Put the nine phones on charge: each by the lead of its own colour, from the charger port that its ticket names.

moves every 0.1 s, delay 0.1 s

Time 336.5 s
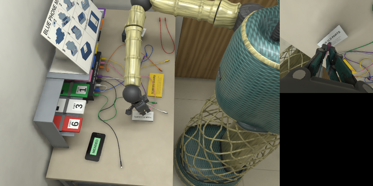C559 R505826422528595512459500591011e503729527

R493500533501521500500e519498540
R492500533500521500500e520498537
R491499533500520500500e522498538
R492500533500520500500e523500536
R492500533500521500500e524499535
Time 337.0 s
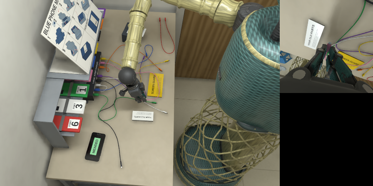C559 R501826440530595501497500600011e513729548

R491499533500521500500e525498534
R491499533500521500500e526500532
R490500533500521500500e526499530
R490501533500521500500e526499528
R490500533500521500500e527500527
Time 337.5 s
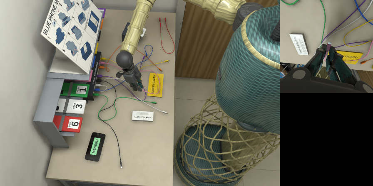C559 R496826459528595488537500593011e527728567

R489499533500521500500e527498526
R489500534500521500500e527499524
R490500534500520500500e527498523
R490499533500520500500e527499521
R490499533500521500500
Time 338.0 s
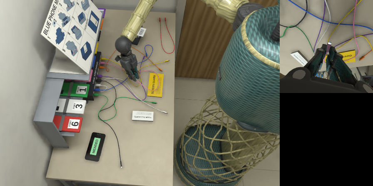C559 R490826477522595478570501571011e542727581

R490500534500521500500
R491501535500521500500
R492499535500521501500e529501518
R494499536501521501500
R495500536500521500500
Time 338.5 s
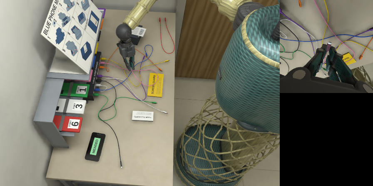C559 R484826496511595471592501538011e558727591

R495499536500521500500
R496500535500521500500e526500512
R496500535500520500500e527502512
R496502534500518500500
R496506528500515500500
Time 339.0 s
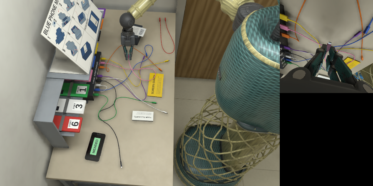C559 R482826516499595469600500499011e573726599

R497508520501512500500
R498512513501508500500
R499515507500505500500
R499517504
R500518503500502500500
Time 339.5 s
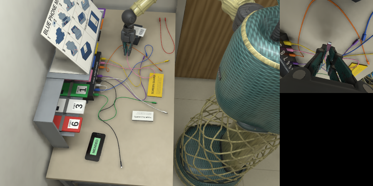C559 R480832527493595469598500479011e578727601

R500517503
R500516503501502501500e499508499
R500515503501502501500
R500513502500502500500
R500509501
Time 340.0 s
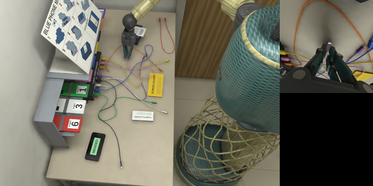C559 R480841529492595470597501476011e576730600

R500505501500501500500
R500502500
hold
hold
R500500500500500500510
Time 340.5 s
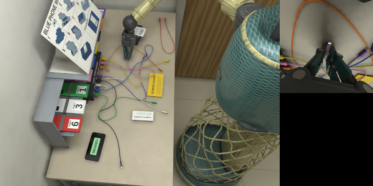C559 R480844530492595470597500474011e575731600

hold
R500499499
hold
hold
hold
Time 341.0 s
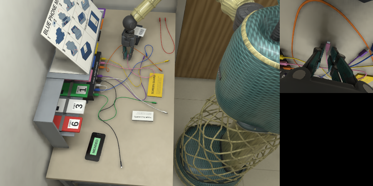C559 R480844530492595470597500474021e575731600

R500498500
R500494500501500500500
R500491499502500500540
R500489498504500499540
R501489498506500498540
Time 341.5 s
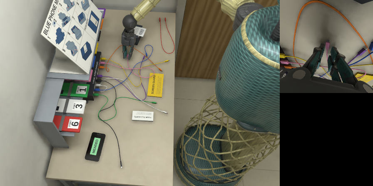C559 R480842530492595471597501474021e576730600

R500490497509500497531
R499492496512500496500
R499494496513500496500
R499496497512500497500e482496492
R499497498510500498500e484499492
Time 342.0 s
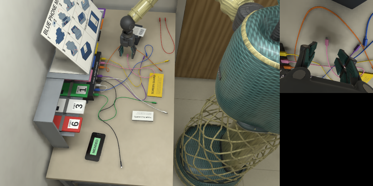C559 R479838529497599488597500474066e569726597

R500497499508500498500
hold
R500500499502500499500
hold
hold
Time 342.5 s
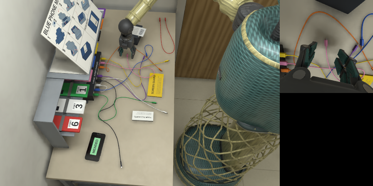C559 R479837528500600500597500474066e564725595

hold
hold
hold
hold
hold
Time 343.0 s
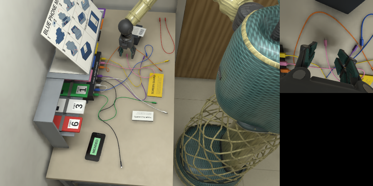C559 R479837528500600500597500474066e564725595

hold
hold
hold
hold
hold
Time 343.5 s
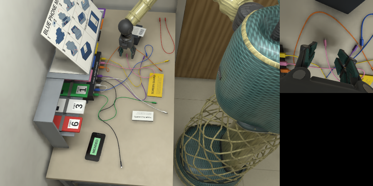C559 R479837528500600500597500474066e564725595

hold
hold
hold
hold
hold
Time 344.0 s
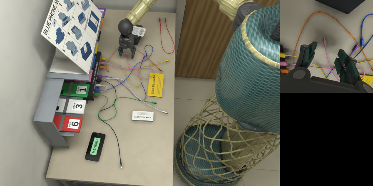C559 R479837528500600500597500474066e564725595

hold
hold
hold
hold
hold
